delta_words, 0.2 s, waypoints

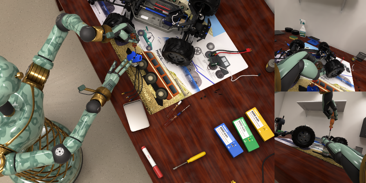R -128 1669 731, 1 69 73, 76 -48 44, 25, tips 46 87 63, 22 120 81, 4 129 85. L -28 1482 778, 75 56 -35, -33 -15 -93, 0, tips 13 -35 103, 15 -42 104, 6 -39 51. Camera 2443, -2 93 36, 100 2 0

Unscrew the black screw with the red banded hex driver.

R down 1 tipaway 0 close 1t500500500i500500500m499497503 L right 2 down 3 away 1 ccw 9t505469481i505523486m500501502
